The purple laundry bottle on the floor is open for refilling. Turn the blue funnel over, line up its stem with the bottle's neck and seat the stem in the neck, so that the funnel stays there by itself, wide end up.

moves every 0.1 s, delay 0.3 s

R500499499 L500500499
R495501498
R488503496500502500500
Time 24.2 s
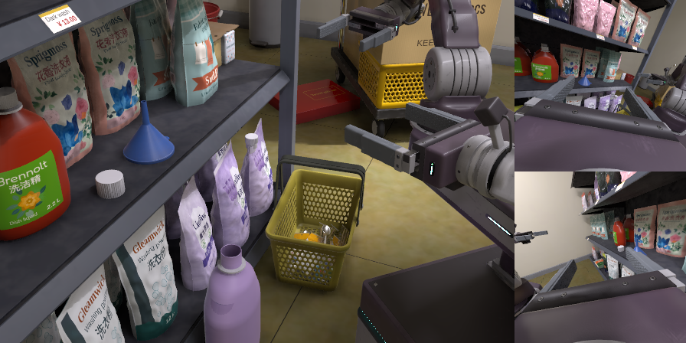C531 R546602567429507430429498571110e595553569 L543587437442507581581499558110e611534410

R476507493500504500500
R463511490500505501500
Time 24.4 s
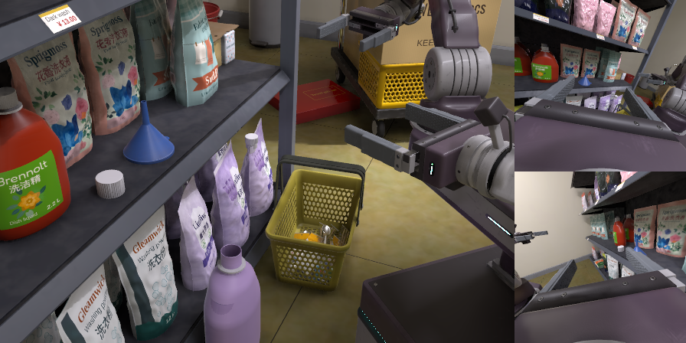C531 R546602567429507430429498571110e595553569 L543587437442507581581499558110e611534410

R453514487499506501500
R449516486499507501500
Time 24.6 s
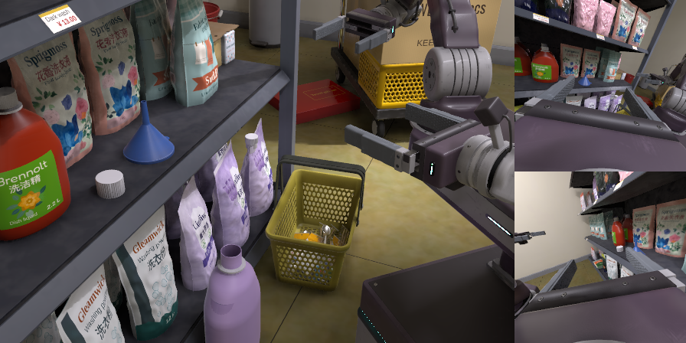C531 R543603566428507431431499572110e594553569 L543587437442507581581499558110e611534410

R448516486499508500500
R448516486500508500500
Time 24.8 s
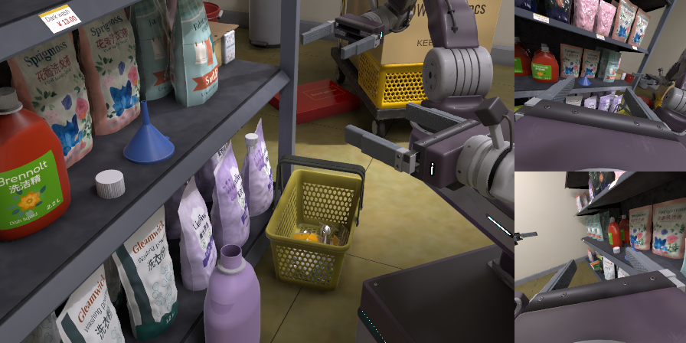C531 R534605564426506433433498574110e591553569 L543587437442507581581499558110e611534410

R448516486500508501500
R448516486500508501500
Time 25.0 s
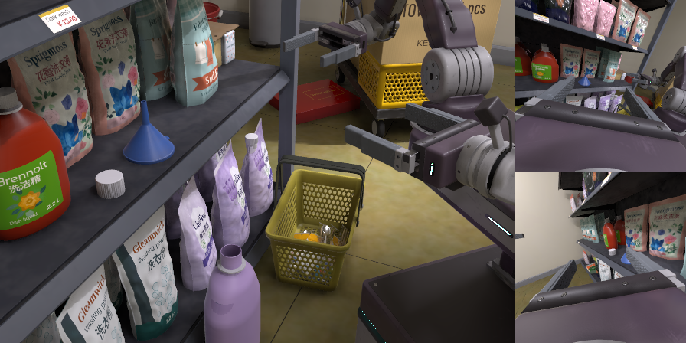C531 R523609561423504437437499577110e585554568 L543587437442507581581499558110e611534410

R448517486499508500500
R448517486499508500500
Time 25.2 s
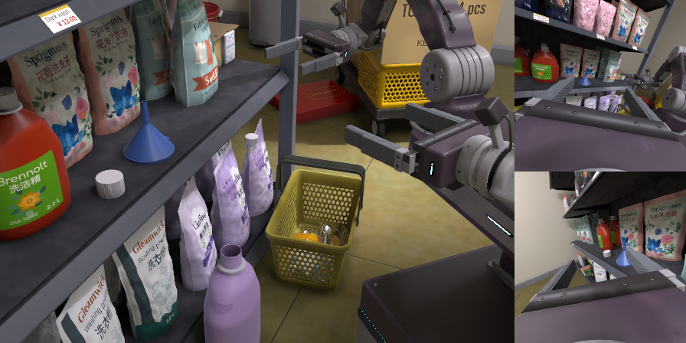C531 R511612559419504441441499581110e579555568 L543587437442507581581499558110e611534410

R448516487500508501500
R448516487500508501500
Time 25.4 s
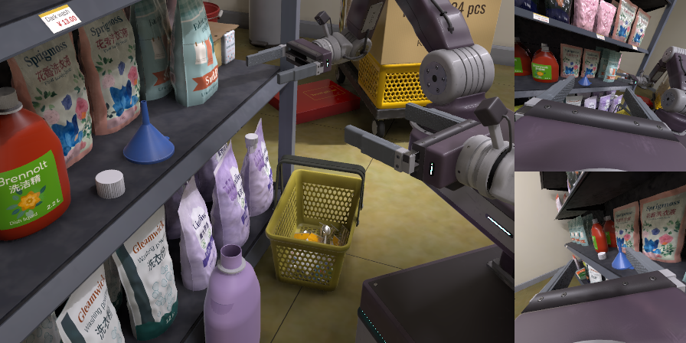C531 R500616556417503445445499583110e572557567 L543587437442507581581499558110e611534410

R448517486499508500500
R449517485499509501500
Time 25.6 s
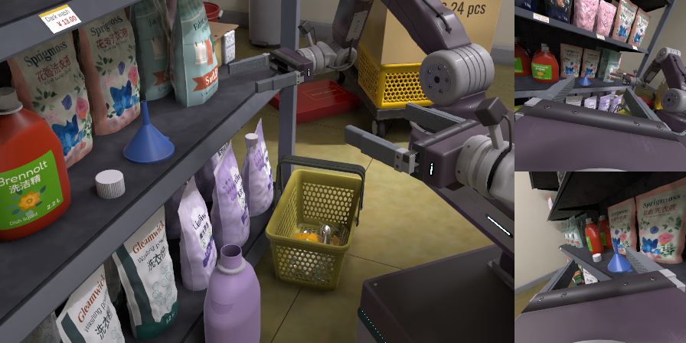C531 R489620553414502449449499586110e565560565 L543587437442507581581499558110e611534410

R453516486500508501500
R458514488500507500500
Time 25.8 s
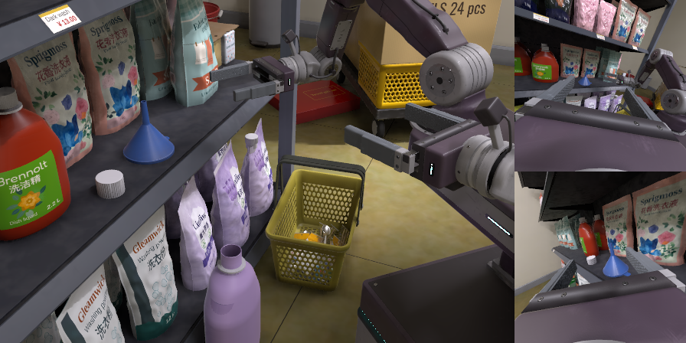C531 R478623550412502453453499588110e558563563 L543587437442507581581499558110e611534410

R468510491500506500500
R479507493
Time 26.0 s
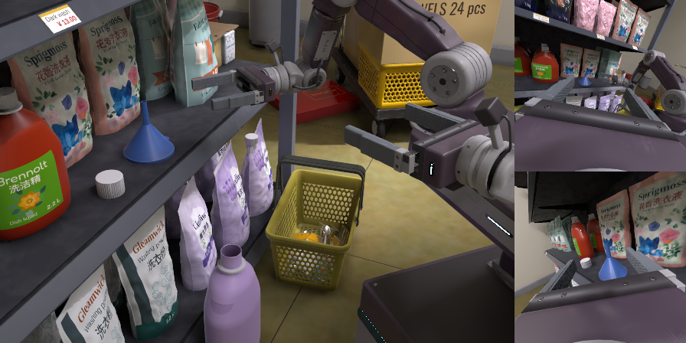C531 R467627547409501458458500591110e550568559 L543587437442507581581499558110e611534410

R489503496500503501500
hold
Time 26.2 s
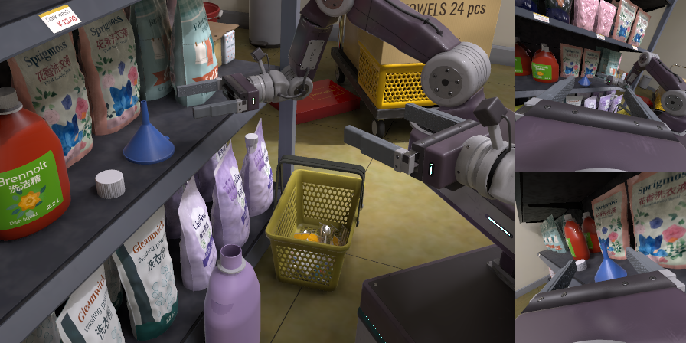C531 R459630545408501462462500592110e545571555 L543587437442507581581499558110e611534410

hold
R501498500500500500500
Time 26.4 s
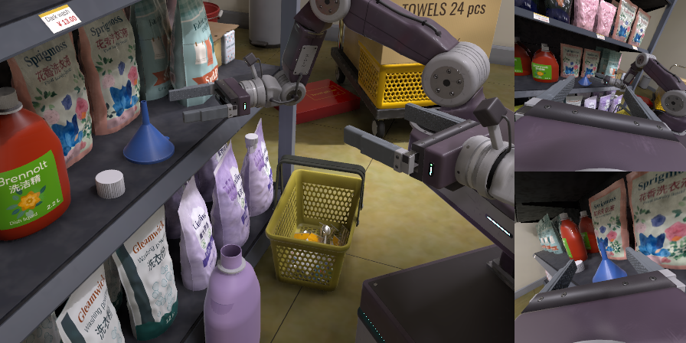C531 R455632544407500464464500593110e542574553 L543587437442507581581499558110e611534410

hold
R499499500
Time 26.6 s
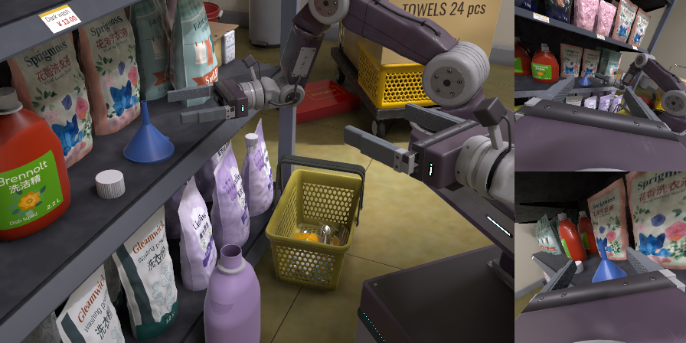C531 R454632544406500465465500594110e541574552 L543587437442507581581499558110e611534410

R494501498
R488503496
R480506494
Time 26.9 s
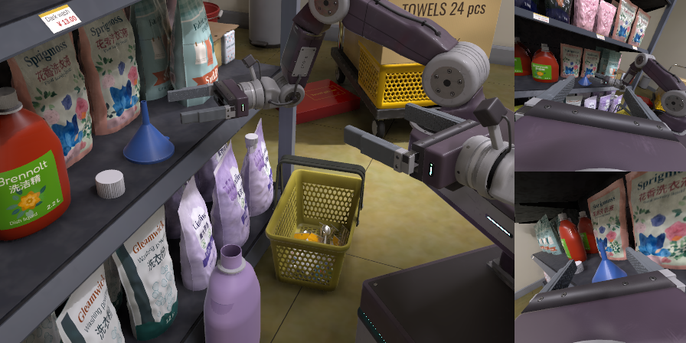C531 R454632544406500465465500594110e541574552 L543587437442507581581499558110e611534410

R475507492500500500489
R474506491
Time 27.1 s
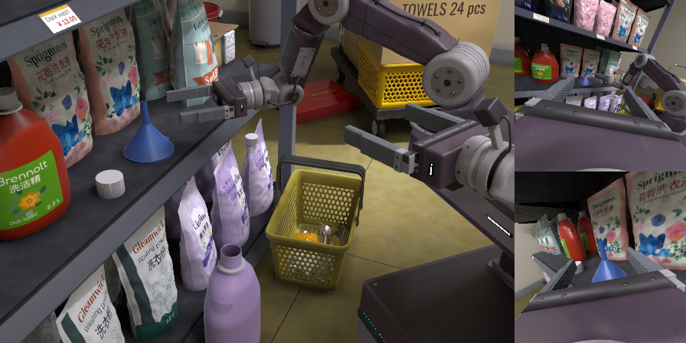C531 R453632544406500465465500594110e541575552 L543587437442507581581499558110e611534410

R475504492500501499475
R479502492
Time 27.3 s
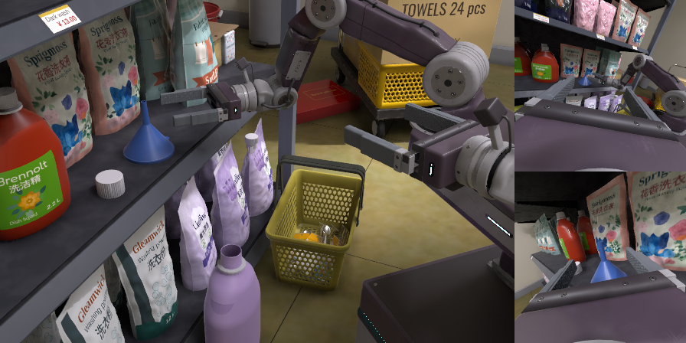C531 R449633542407500465465500593110e539577551 L543587437442507581581499558110e611534410

R483501493500500500496
R489500496
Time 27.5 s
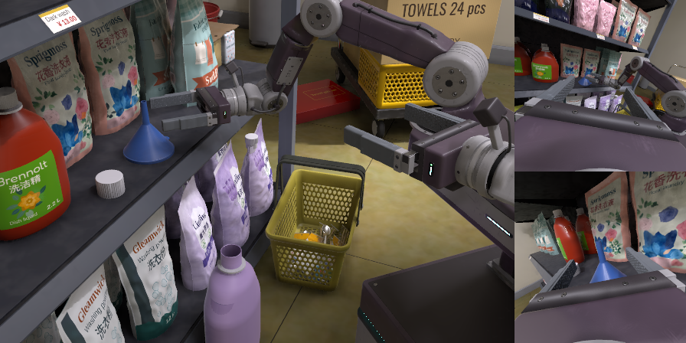C531 R443635541407500464464500593102e536581549 L543587437442507581581499558110e611534410

R494499497500501500460
R498497499500501500460 L501499500
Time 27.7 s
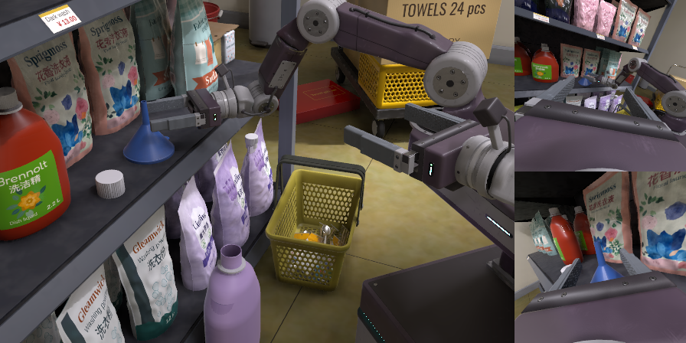C531 R438636539406501465465500594085e534583547 L543587437442507581581499558110e611534410

R500497500500500500460
R500498500500500500460
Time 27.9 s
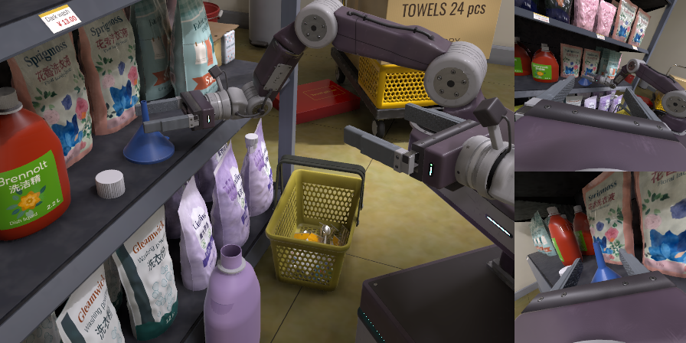C531 R435636538407500464464500593081e533585546 L543587437442507581581499558110e611534410

hold
hold
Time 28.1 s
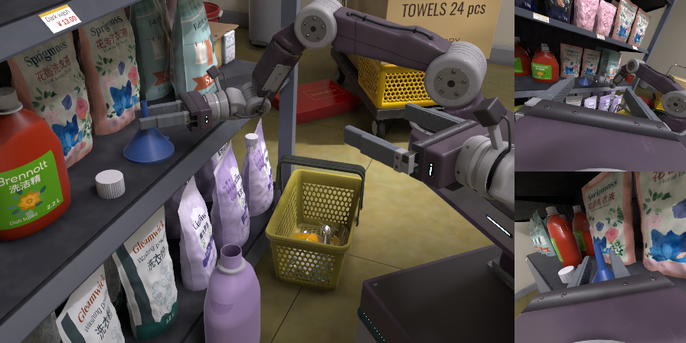C531 R435636538406500465465500594041e533585545 L543587437442507581581499558110e611534410

hold
hold
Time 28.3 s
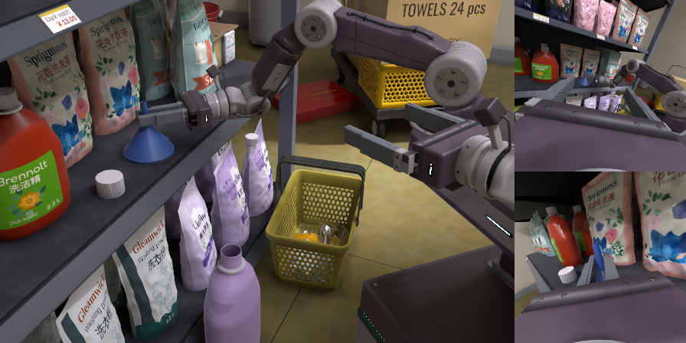C531 R434636538406501465465500594017e533585545 L543587437442507581581499558110e611534410

R501498500
R502497500
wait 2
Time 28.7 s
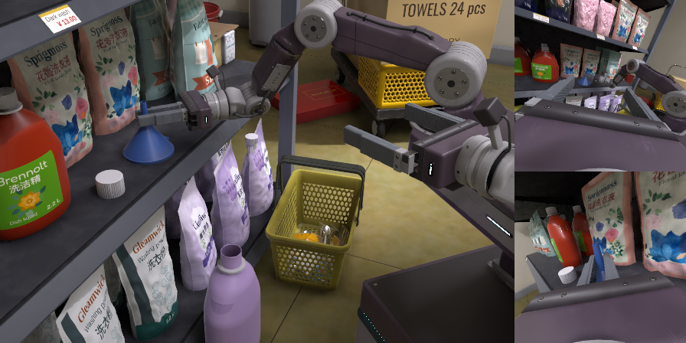C531 R434636538406500465465501594017e533585545 L543587437442507581581499558110e611534410

hold
R502491499
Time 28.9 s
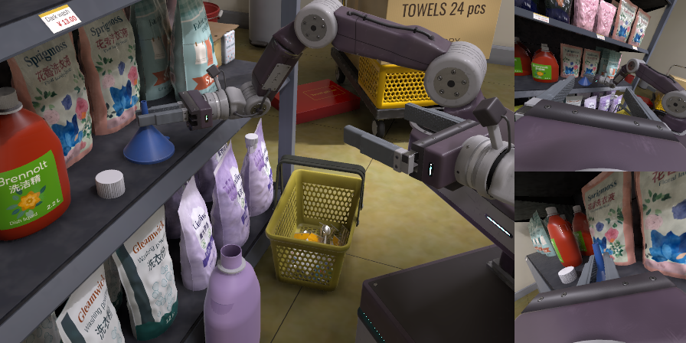C531 R435636538406501465465501594017e533585545 L543587437442507581581499558110e611534410

R504482498499500500500
R511473495495500498500
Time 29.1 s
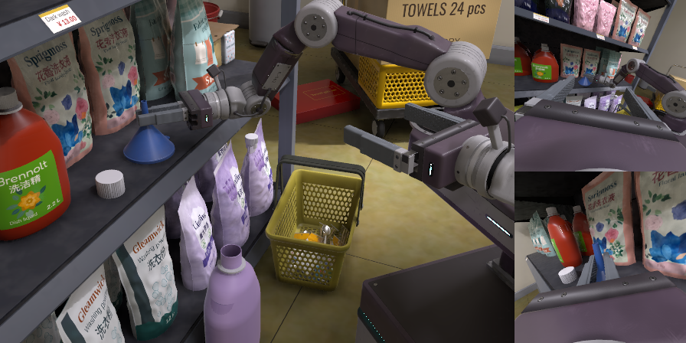C531 R435635538406501465465500594017e533584545 L543587437442507581581499558110e611534410

R517468492491499497500
R520472490487499495500
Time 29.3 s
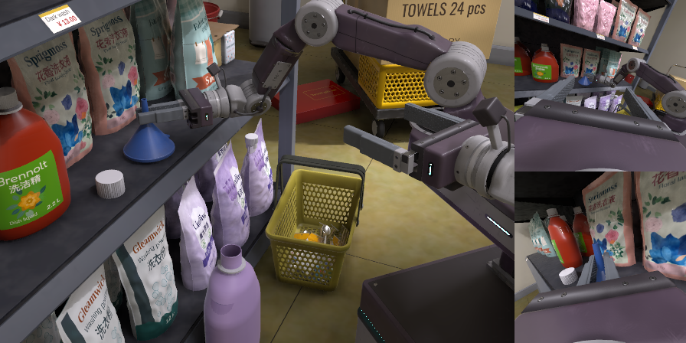C531 R435633538406500465465501594017e534583545 L542587437442507581581499558110e611534410

R519480490483499494500
R519486490482499493500
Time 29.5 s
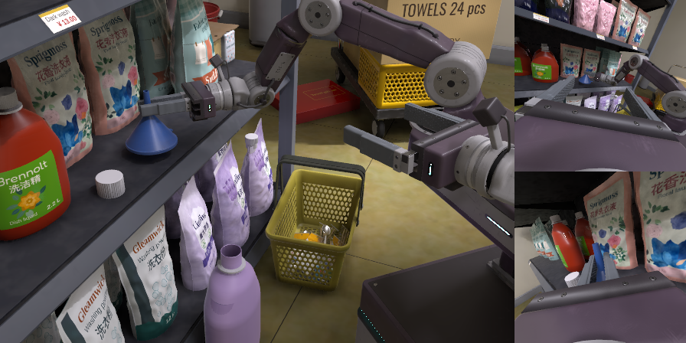C531 R438628537406501465465506594017e535578544 L543587437442507581581499558110e611534410

R519489490482499493500
R520491490482499493500
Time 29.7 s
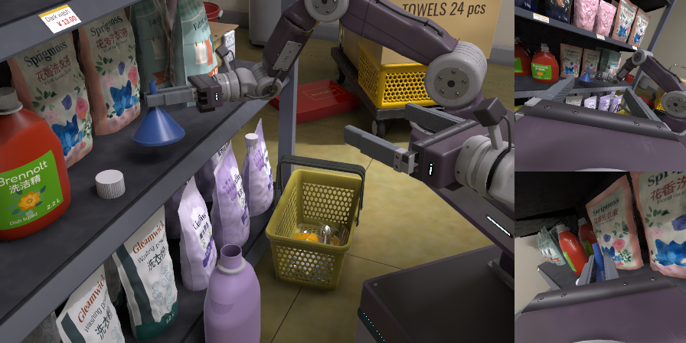C531 R442622535406501465466517592017e538571543 L543587437442507581581499558110e611534410

R520493489482499493500
R520495489482499493500
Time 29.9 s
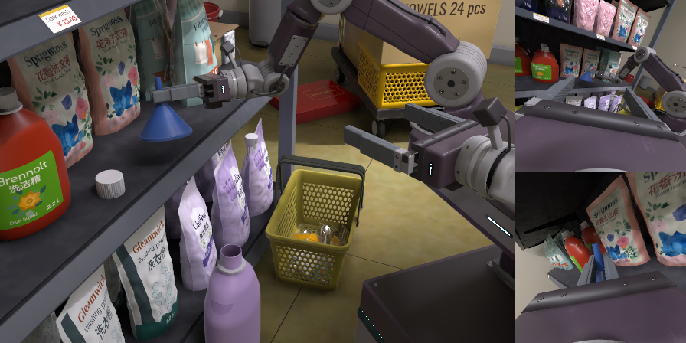C531 R446620532406501465467531589017e540566542 L543587437442507581581499558110e611534410

R520497488481499493500
R520499488481499493500
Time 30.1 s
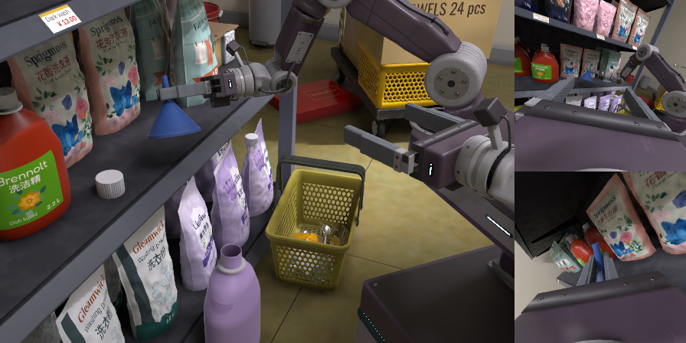C531 R450618530407501464468544584017e541563542 L543587437442507581581499558110e611534410

R519500488482499493500
R519502487482499493500
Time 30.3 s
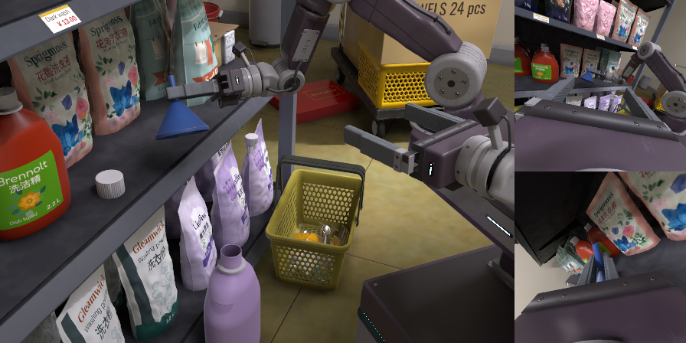C531 R454618528407501464471556577017e543561541 L543587437442507581581499558110e611534410

R519504487482499493500
R519506488482499493500
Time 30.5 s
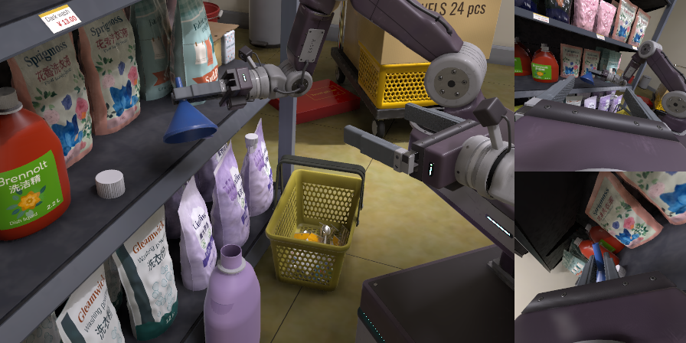C531 R458618526407500464473568568017e544559540 L543587437442507581581499558110e611534410

R518508488482499492500
R516510488482499492500
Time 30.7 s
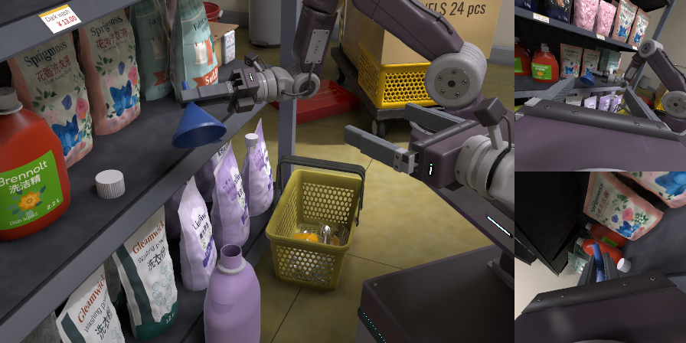C531 R462618523407500464477578559017e544558539 L543587437442507581581499558110e611534410

R515511488483499493500
R514513488483499493500
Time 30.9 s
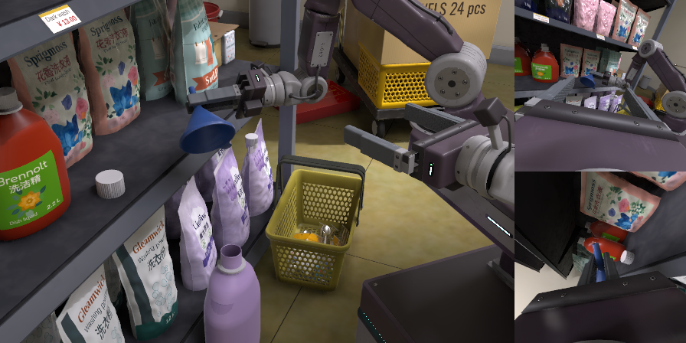C531 R466620520407500463481586548017e544558539 L543587437442507581581499558110e611534410

R513515489482499493500
R512516490482499492500
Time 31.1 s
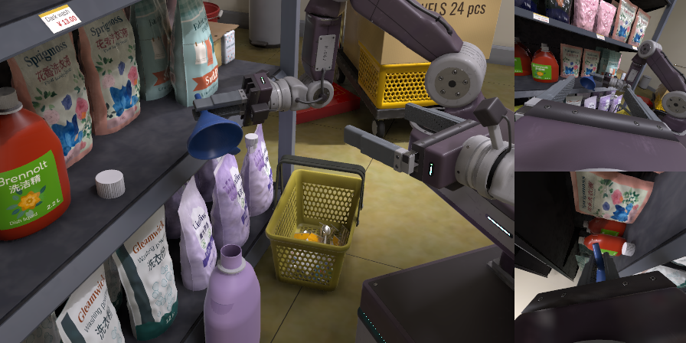C531 R469622518407501463486592536017e543559539 L543587437442507581581499558110e611534410

R510517490482499492500
R509518491483499493500
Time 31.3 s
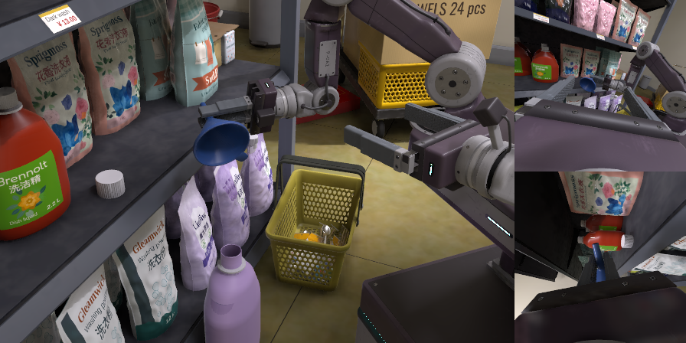C531 R472625515407500462491597523017e541561539 L543587437442507581581499558110e611534410

R508519492483499493500
R507519492483499492500
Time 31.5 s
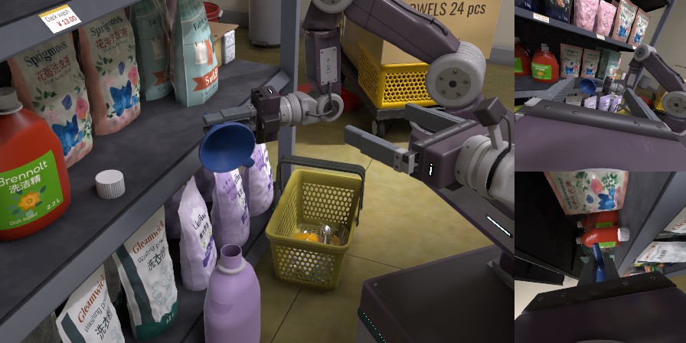C531 R474629513408500462496599510017e539564539 L543587437442507581581499558110e611534410

R506519492483499492500
R506520492483500492500
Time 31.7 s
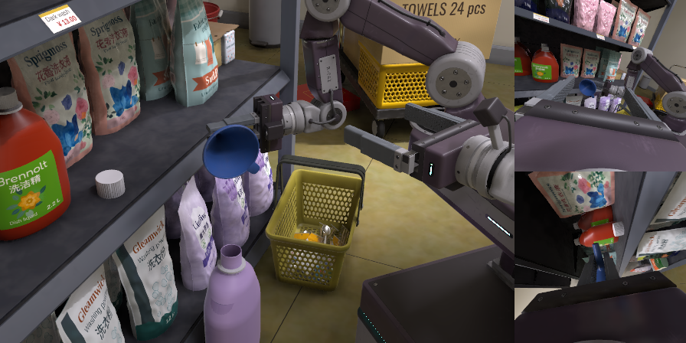C531 R476633511408500461501600497017e537569539 L543587437442507581581499558110e611534410

R505520493483500491500
R505520494482499492500
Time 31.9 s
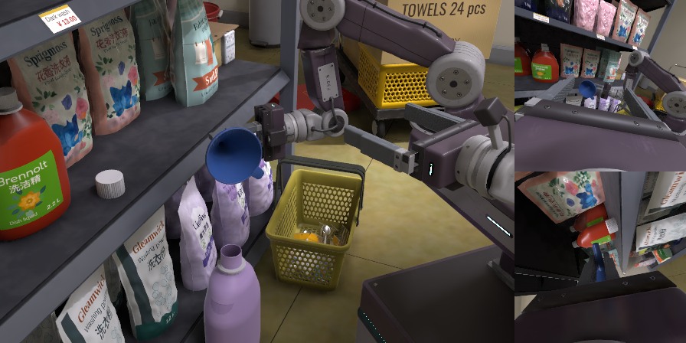C531 R477637510408500460507598484017e535573539 L543587437442507581581499558110e611534410

R504521494482499492500
R504521494483500492500
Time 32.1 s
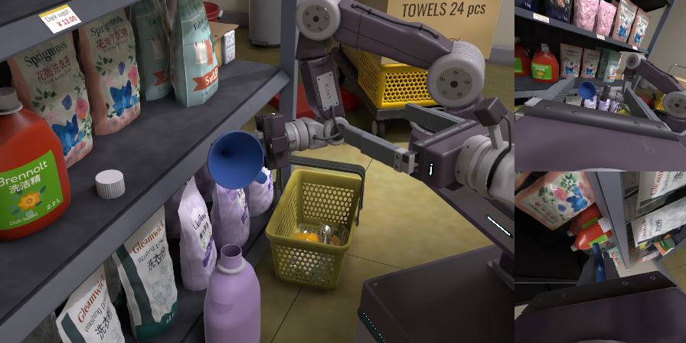C531 R478642508408500460513595471017e532578538 L543587437442507581581499558110e611534410

R503520494483500491500
R503520494483499492500
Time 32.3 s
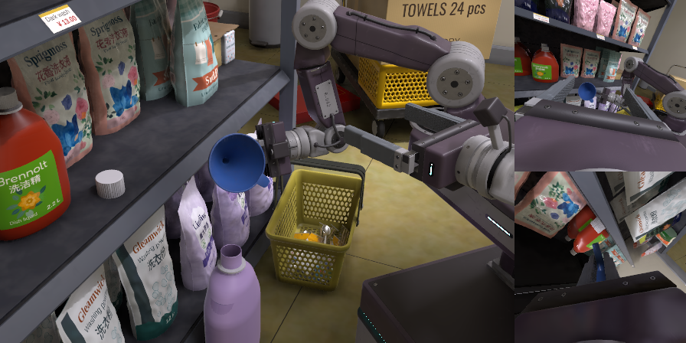C531 R479646507408500460518589459017e531583538 L543587437442507581581499558110e611534410

R502521495483499492500
R502522495483500491500
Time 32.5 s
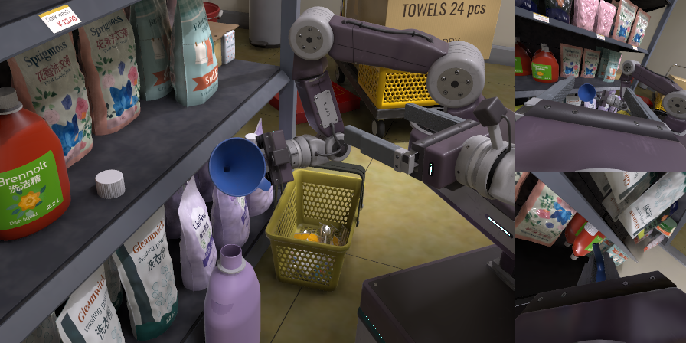C531 R479651505408500460523582448017e529588537 L543587437442507581581499558110e611534410

R502521495483500491500
R502521496483500491500
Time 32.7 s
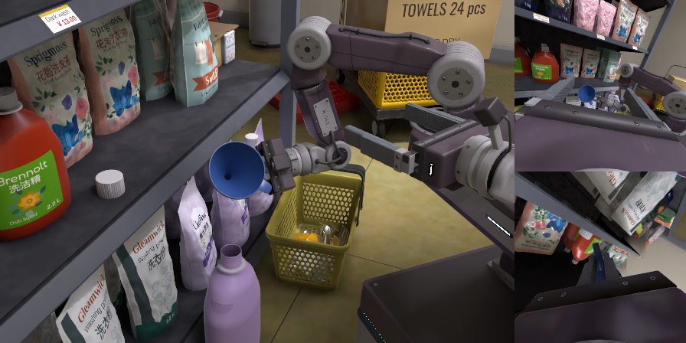C531 R480656504409500459528573438017e528592537 L543587437442507581581499558110e611534410

R502521496483499492500
R502521496483499492500
